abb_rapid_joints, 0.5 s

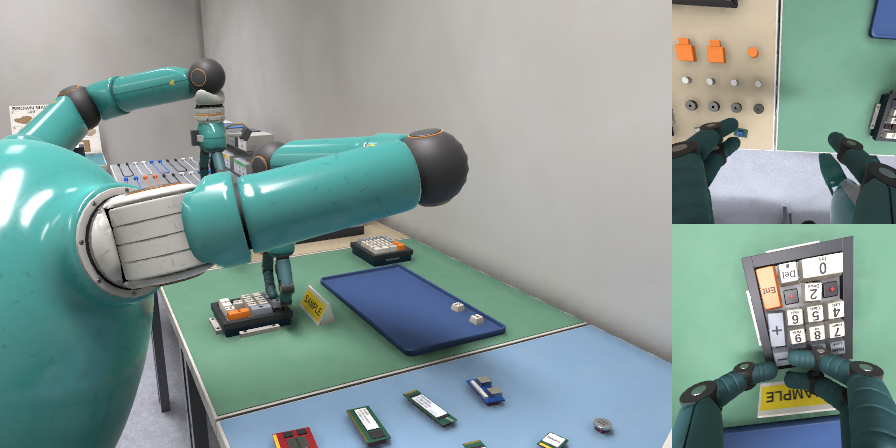R joints 119 65 -77 132 98 -85 35, 373 -109 38, -1 0 -100, 51 86 -1, 7, tips 0 -15 130, 12 12 131, -12 7 129. L joints 130 75 -73 108 -69 99 -49, 473 186 172, 1 0 -100, -41 -91 0, 97, tips 0 58 145, 12 -57 146, -12 -57 147. Torso joints 341. Base. Camera -238 -799 417, 71 65 -26, 67 -74 -3
T_ROB_R: MoveAbsJ [119.0,64.7,-76.8,132.1,98.3,-85.0,34.5], vmax, fine, tool0;
T_ROB_R: g_MoveTo 7.0;
T_ROB_R: Set_thumb [0.0,-14.7,129.5];
T_ROB_R: Set_index [11.5,11.7,131.3];
T_ROB_R: Set_middle [-11.5,7.2,129.3];
T_ROB_L: MoveAbsJ [129.8,74.8,-73.0,108.4,-68.7,98.9,-49.3], vmax, fine, tool0;
T_ROB_L: g_MoveTo 97.5;
T_ROB_L: Set_thumb [0.0,57.6,145.2];
T_ROB_L: Set_index [11.5,-57.4,146.3];
T_ROB_L: Set_middle [-11.5,-56.6,146.8];
Set_torso [341.2];
Set_base [0.0,0.0,0.0];

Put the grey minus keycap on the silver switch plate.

T_ROB_R: MoveAbsJ [118.6,64.6,-77.0,132.1,97.9,-84.9,35.1], vmax, fine, tool0;
T_ROB_R: g_MoveTo 14.2;
T_ROB_R: Set_thumb [0.0,-18.8,129.8];
T_ROB_R: Set_index [11.5,15.8,131.3];
T_ROB_R: Set_middle [-11.5,11.3,129.4];
T_ROB_L: g_MoveTo 97.8;
T_ROB_L: Set_thumb [0.0,58.4,146.0];
T_ROB_L: Set_index [11.5,-57.4,146.2];
T_ROB_L: Set_middle [-11.5,-57.4,147.0];
Set_base [0.1,0.0,0.0];
